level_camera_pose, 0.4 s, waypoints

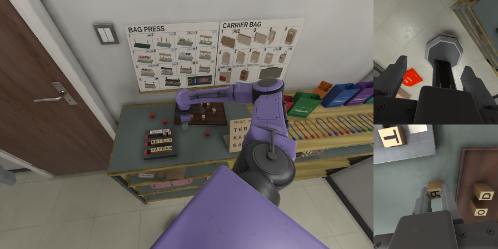R -12 641 508, 0 100 0, -17 0 99, 21. L -394 286 57, 0 100 0, 69 0 72, 94. Head -46 51. Camera 692, 0 78 63, 100 0 0
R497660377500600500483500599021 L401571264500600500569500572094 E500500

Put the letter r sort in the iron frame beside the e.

R490652374500600500425500566000
